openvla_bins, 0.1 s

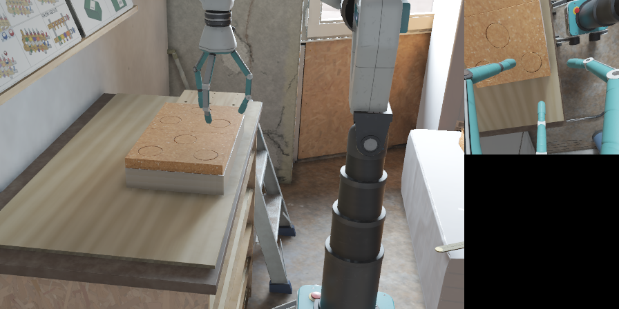R -35 -104 1346, -2 91 42, 66 33 -68, 99, tips 0 -57 200, 49 28 200, -48 28 199. Base. Camera 690, 1 -90 -43

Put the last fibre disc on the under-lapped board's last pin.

128 128 128 128 128 128 146 128 128 128 128 128 128 128 128 128 128 128 128
